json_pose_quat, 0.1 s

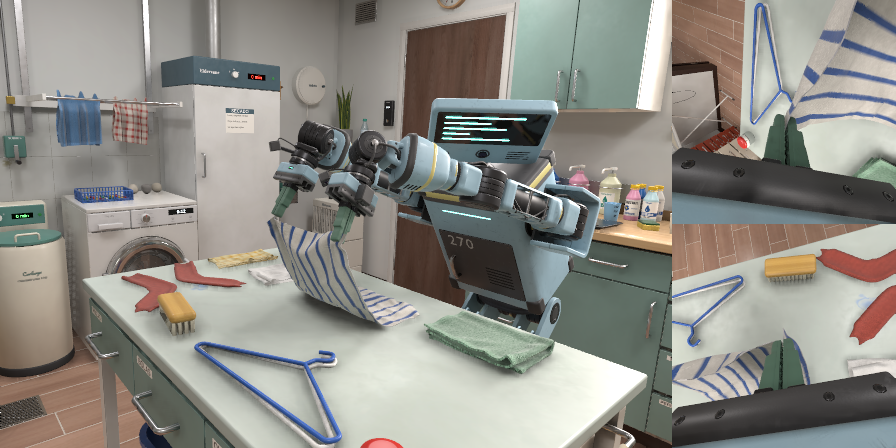R 764 -125 1098, 53 0 -85, 0 -100 0, 1. L 770 105 1080, 53 19 -83, -84 0 -54, 2. Base. Camera 1402 835 1300, -64 -74 -20, -76 65 3
{"right": {"position": [0.764, -0.125, 1.098], "rotation": [0.000, -0.961, -0.002, -0.275], "gripper": 0.001}, "left": {"position": [0.770, 0.105, 1.080], "rotation": [0.262, -0.694, 0.657, -0.133], "gripper": 0.002}, "base": [0.000, 0.000, 0.000]}

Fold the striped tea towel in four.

{"right": {"position": [0.759, -0.126, 1.097], "gripper": 0.003}, "left": {"position": [0.764, 0.105, 1.079], "rotation": [0.262, -0.694, 0.658, -0.133], "gripper": 0.000}}
